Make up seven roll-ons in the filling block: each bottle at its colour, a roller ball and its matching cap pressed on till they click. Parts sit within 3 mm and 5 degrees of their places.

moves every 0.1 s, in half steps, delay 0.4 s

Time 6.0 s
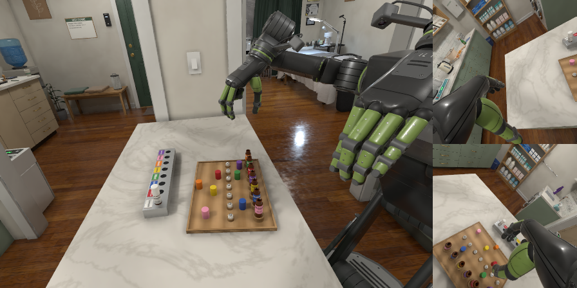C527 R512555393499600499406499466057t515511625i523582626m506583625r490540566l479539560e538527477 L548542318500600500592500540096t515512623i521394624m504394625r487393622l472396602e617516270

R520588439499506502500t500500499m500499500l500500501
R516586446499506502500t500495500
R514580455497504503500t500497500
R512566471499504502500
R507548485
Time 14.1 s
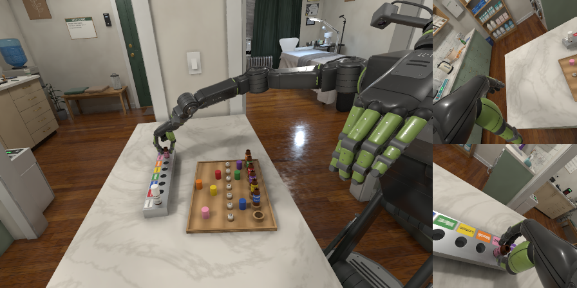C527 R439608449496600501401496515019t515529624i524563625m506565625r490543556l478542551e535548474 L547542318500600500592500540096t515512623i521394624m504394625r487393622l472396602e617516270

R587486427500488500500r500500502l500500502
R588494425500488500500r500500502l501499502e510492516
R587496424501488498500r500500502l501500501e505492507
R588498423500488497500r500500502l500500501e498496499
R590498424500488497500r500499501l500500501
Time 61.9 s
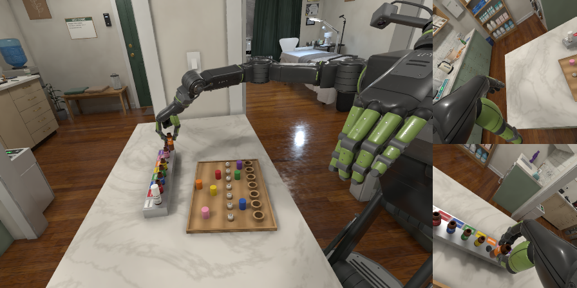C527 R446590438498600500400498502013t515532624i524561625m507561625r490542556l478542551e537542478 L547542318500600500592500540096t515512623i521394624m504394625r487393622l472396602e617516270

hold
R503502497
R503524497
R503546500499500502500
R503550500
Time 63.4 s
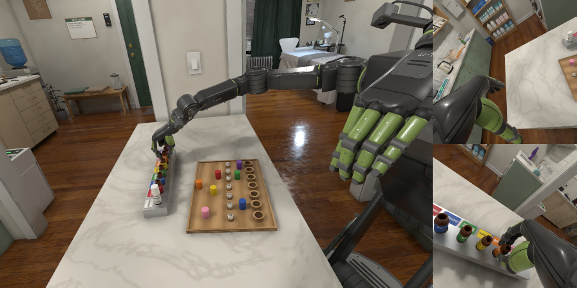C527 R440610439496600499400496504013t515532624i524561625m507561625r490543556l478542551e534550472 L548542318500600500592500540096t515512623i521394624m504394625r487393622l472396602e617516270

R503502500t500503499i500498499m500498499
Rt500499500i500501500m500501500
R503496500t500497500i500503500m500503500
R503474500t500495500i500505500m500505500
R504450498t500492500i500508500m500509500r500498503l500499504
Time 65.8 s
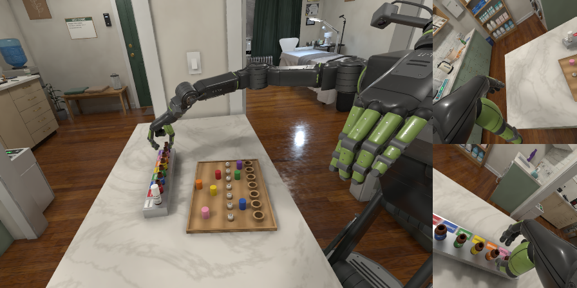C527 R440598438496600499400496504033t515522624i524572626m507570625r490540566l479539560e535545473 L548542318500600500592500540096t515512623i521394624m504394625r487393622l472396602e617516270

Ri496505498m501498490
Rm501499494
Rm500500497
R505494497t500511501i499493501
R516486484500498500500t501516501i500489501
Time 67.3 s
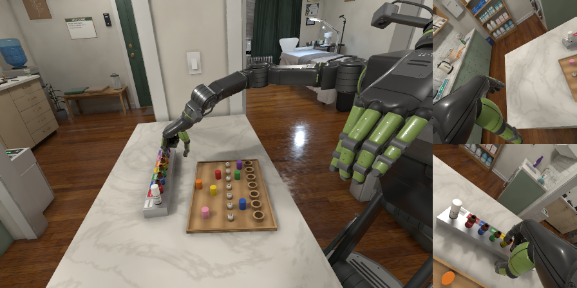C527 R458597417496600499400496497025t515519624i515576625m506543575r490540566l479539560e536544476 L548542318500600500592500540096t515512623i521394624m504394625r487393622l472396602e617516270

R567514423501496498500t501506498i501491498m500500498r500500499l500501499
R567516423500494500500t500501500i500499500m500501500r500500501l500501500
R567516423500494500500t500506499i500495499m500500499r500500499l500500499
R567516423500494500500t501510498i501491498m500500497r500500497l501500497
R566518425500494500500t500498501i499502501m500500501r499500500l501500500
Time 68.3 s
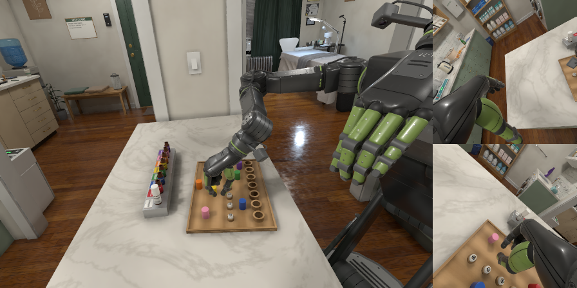C527 R493607375496600499401496487005t516532623i516562625m506543573r490540565l479539558e529549456 L548542317500600500592500540096t515512623i521394624m504394625r487393622l472396602e617516270

hold
hold
hold
hold
hold
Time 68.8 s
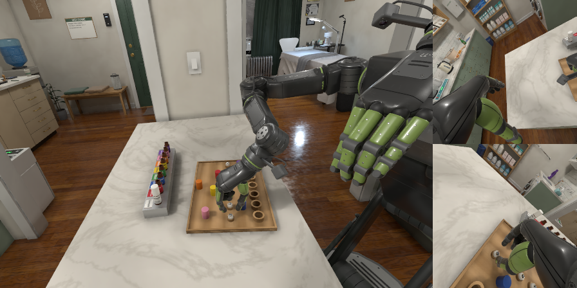C527 R500612367496600499401496485012t515527625i516566625m506544575r490540566l479539559e527552447 L548542317500600500592500540096t515512623i521394624m504394625r487393622l472396602e617516270

R499498502
hold
R500498503
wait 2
R502500501
R502508504
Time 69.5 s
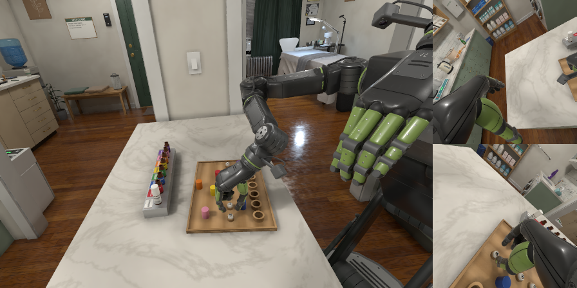C527 R499612367496600499401496485012t515527625i516566625m506544575r490540566l479539559e527552447 L548542317500600500592500540096t515512623i521394624m504394625r487393622l472396602e617516270

R503520505
R502528504
R502532501
R503526500
R502518501
R502508501
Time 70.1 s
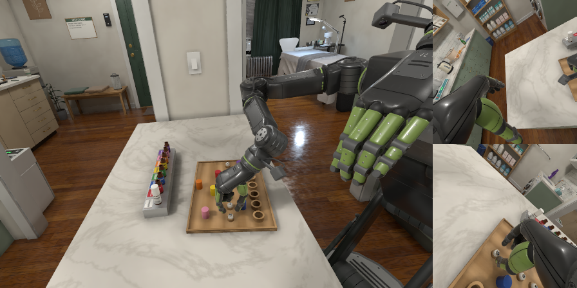C527 R499615368496600499401496485012t515527625i516566625m506544575r490540566l479539559e528554448 L548542317500600500592500540096t515512623i521394624m504394625r487393622l472396602e617516270

hold
hold
hold
R502496501t500506500i500495500
R502494501
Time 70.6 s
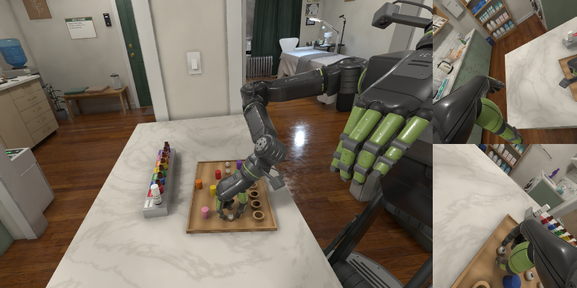C527 R499620368496600499401496485013t515527625i516566625m506544575r490540566l479539559e528556447 L548542317500600500592500540096t515512623i521394624m504394625r487393622l472396602e617516270

R500494503500500500500t500506500i500495500
R502494501t500502499i500497499
Rt501506498i501494498m500500498r500500499l500500499
Rt501508498i501493498m500500497r500500497l500500497
Rm500500497
R502496501m500500497r500500497
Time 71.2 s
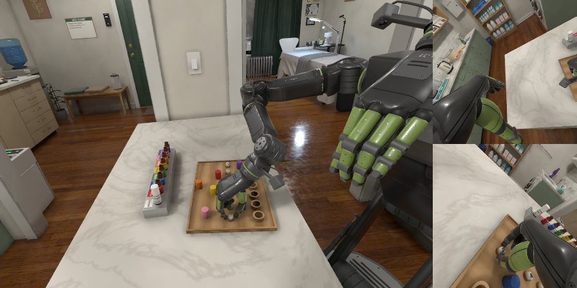C527 R499619368497600499401497485007t515531625i515562626m506544575r490540566l479539559e528556447 L548542317500600500592500540096t515512623i521394624m504394625r487393622l472396602e617516270

R497480503i500494498m500500497r500500497l501501498
R492464506t500506498i501493498m500500497l501501498
R469456518m500500497r500500497l501501498
R443456531t500507498m500500497l500500498
R427458538
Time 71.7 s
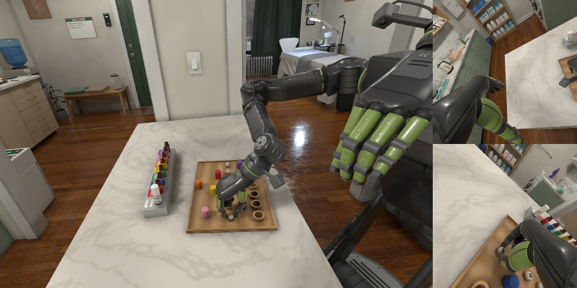C527 R499619368497600499401497485003t515534624i516560625m506544571r490540562l478539556e528556447 L548542317500600500592500540096t515512623i521394624m504394625r487393622l472396602e617516270

R419464541t501507498m500500497r500501498l500501498
R417468543
R417468543
R417472543r500502499
R416474542
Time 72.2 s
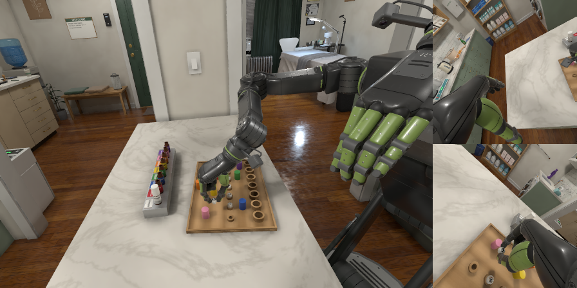C527 R483607375497600499401497485003t515534624i516559625m506544566r490540559l479540553e528549454 L548542317500600500592500540096t515512623i521394624m504394625r487393622l472396602e617516270

R416474542
R419476541
R424482538
R435488531
R454498524
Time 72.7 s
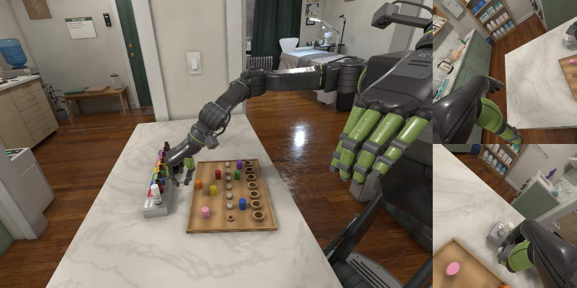C527 R459600387497600499401497485003t515534624i516559625m506544565r490543557l479541552e528546455 L548542318500600500592500540096t515512623i521394624m504394625r487393622l472396602e617516270

R474504515
R489504507
R499500502
hold
hold
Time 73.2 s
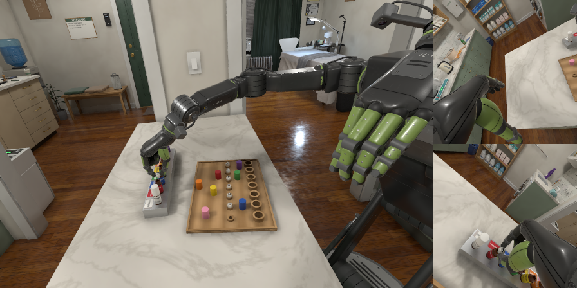C527 R444599395497600499401497485003t515534624i516559625m506544565r490543557l479541552e527546451 L548542318500600500592500540096t515512623i521394624m504394625r487393622l472396602e617516270

hold
hold
R506498499
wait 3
R503502500
R501508498
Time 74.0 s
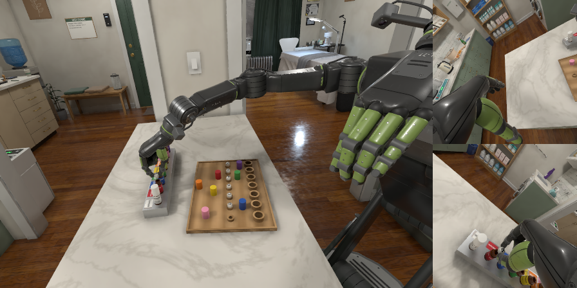C527 R443599395496600499401496485003t515534624i516559625m506544565r490543557l479541552e527546450 L548542318500600500592500540096t515512623i521394624m504394625r487393622l472396602e617516270

R503516500
R503520500
R503512500
hold
hold
Rt501503499i500497499
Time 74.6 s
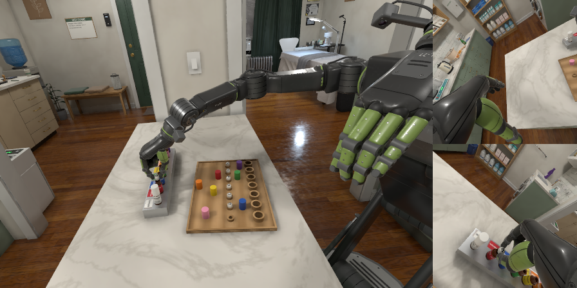C527 R443602395496600499401496485003t515534624i516559625m506544565r490543557l479541552e527547450 L548542318500600500592500540096t515512623i521394624m504394625r487393622l472396602e617516270

Rt499500500i500499500
Rt500498500i500502500
Rt500496500i500504500
Ri500504500
Rm500500501r500500501l500500501
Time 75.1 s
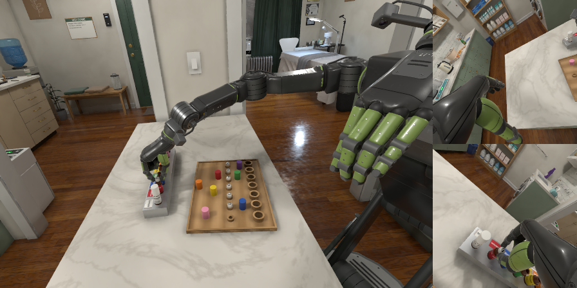C527 R443603395496600499401496485004t515533624i516560625m506544565r490543557l479541552e527548449 L548542318500600500592500540096t515512623i521394624m504394625r487393622l472396602e617516270

Rt500498500i499502500m500499505r500500503l500500503
Rm500500504r499500504
R503488500m500500503r500498506l501498505
R503474500m500500502
R497470500502500494500m500500502r500498503
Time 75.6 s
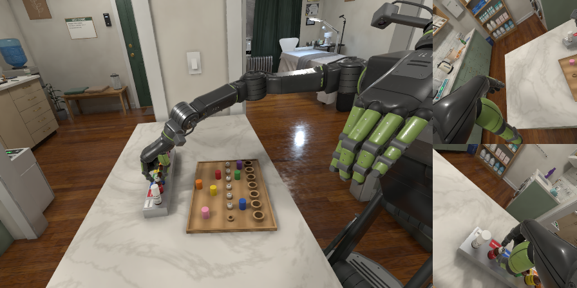C527 R443604395496600499401496485010t515529624i516564625m506544565r490543558l478541553e527548449 L548542318500600500592500540096t515512623i521394624m504394625r487393622l472396602e617516270

R486476498504500483500m500500502r500500502l500500502
R481484495505500475500m500500502r500500502
R481492492503500481500m500500502l500500501
R482498493m500500502
R492504501m500500502
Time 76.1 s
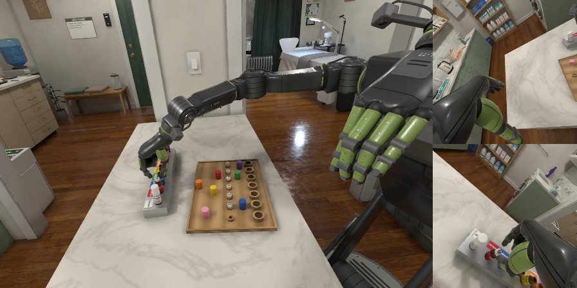C527 R441599395502600501401502485011t515528624i515565625m506543570r490540565l479539558e526546444 L548542318500600500592500540096t515512623i521394624m504394625r487393622l472396602e617516270

R499508504m500500502
R503514505
R506518502
R506524505
R506530505t500499501
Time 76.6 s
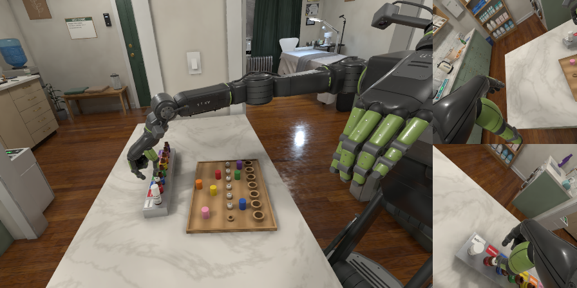C527 R437599394511599502402511485011t515528624i515565625m507543573r490540566l479539559e527545426 L548542317500600500592500540096t515512623i521394624m504394625r487393622l472396602e617516270

R503530505
Rt501497502
Rt501495502
hold
Rt501494502
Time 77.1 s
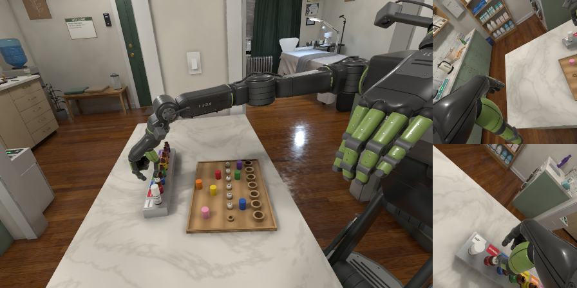C527 R438600394510599501402510485008t514531623i515565625m507543574r490540566l479539559e527546424 L548541317500600500592500540096t515512623i521394624m504394625r487393622l472396602e617516270

R501512506t502493502
R499492504
R496482505501500508500t502495502
R509484505497500516500t500498501
R527494512496500517500t499502499
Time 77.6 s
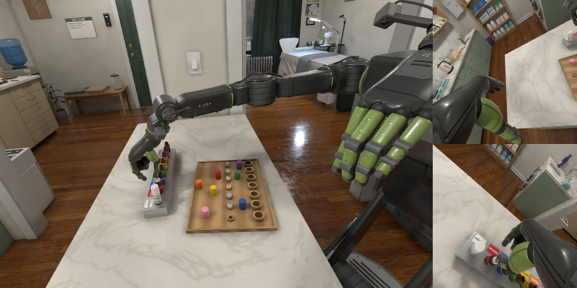C527 R438600393511599501402511485009t514530624i515565625m507543574r490540566l479539559e528545423 L548542317500600500592500540096t515512623i521394624m504394625r487393622l472396602e617516270

R531500510496500517500t499504498
R527504502497500513500t499503499e505498551
R521516497
R513522497
R507522498
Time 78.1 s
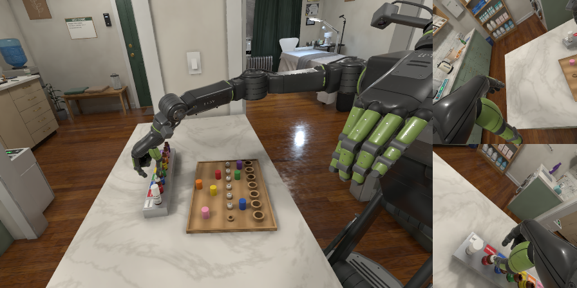C527 R440598395499600500401499485013t515526625i515565625m507543574r490540566l479539559e526545445 L548541318500600500592500540096t515512623i521394624m504394625r487393622l472396602e617516270

R504512501
hold
R504498501
hold
R503498500
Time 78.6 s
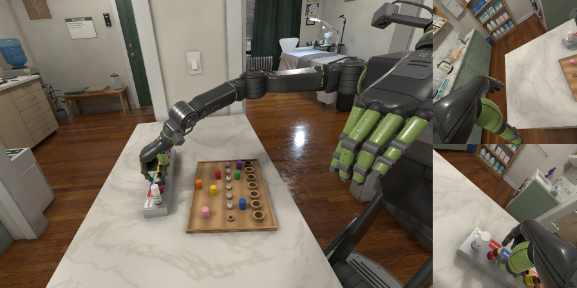C527 R443604395497600500401497485011t515527625i515565625m507543574r490540566l479539559e527546448 L547542317500600500592500540096t515512623i521394624m504394625r487393622l472396602e617516270

Rt500506500i500495500
hold
Rt500506500i501495500
Rt500502499
Rt501506498i501494498m500501499r500500498l500500499
Rt501507498i501493498m500500497r500500497l500500497
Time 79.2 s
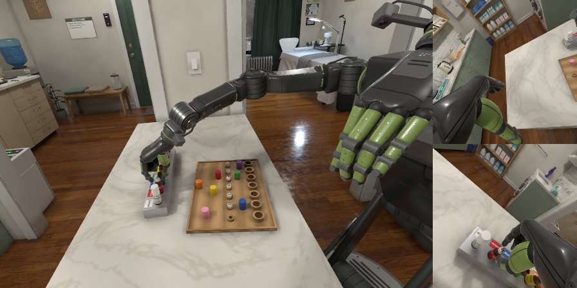C527 R443604395497600500401497485008t515530625i515563625m507543574r490540566l479539559e527546448 L548542318500600500592500540096t515512623i521394624m504394625r487393622l472396602e617516270

R503492500
R503482500t500507498m500500497r500500497l501500497
R504478501m500500497r500500497
Rm500500497l501501498
Rm500500497r500500497l500500498
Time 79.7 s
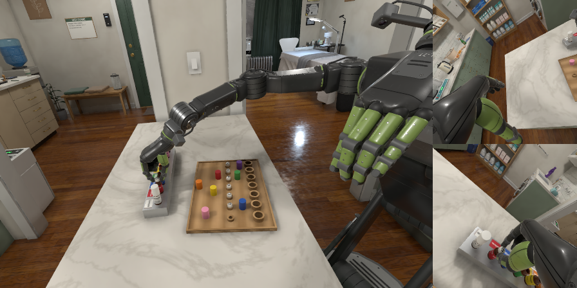C527 R443604395497600500401497485003t515534624i516560625m507543572r490540564l479539557e527546448 L548542318500600500592500540096t515512623i521394624m504394625r487393622l472396602e617516270

hold
Rm500500497r499501498l500501498
R503502500
R503510500
R503514500t501506498m500501499r500501499
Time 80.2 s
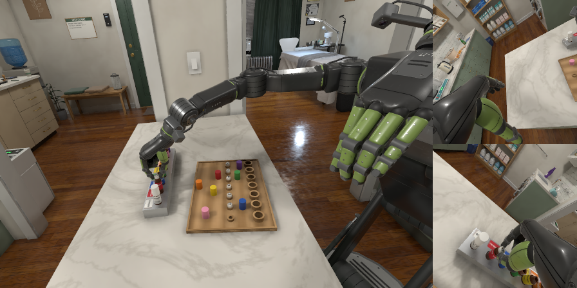C527 R443601395497600500401497485002t515534624i516560625m507544568r491540560l479540554e527545449 L548542318500600500592500540096t515512623i521394624m504394625r487393622l472396602e617516270

hold
hold
hold
hold
R502498501t501505499i501495498
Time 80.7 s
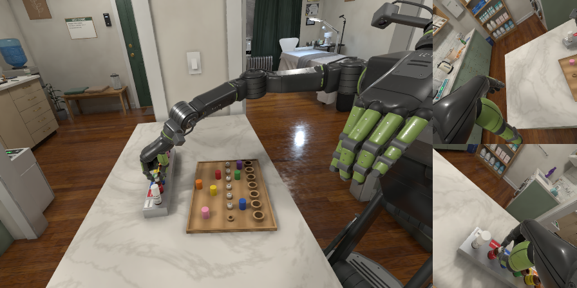C527 R443604395497600500401497485003t515534624i516560625m507544565r490541558l479541553e527546449 L548542318500600500592500540096t515512623i521394624m504394625r487393622l472396602e617516270

Rt500502500i500498500
Rt500499500i500501500
R506492499500498500500t500497500i500503500
R510476498500490500500t500495500i500505500
R518462497499482502500
R549470489500478500500i499503500m500499503r500500502l500499502
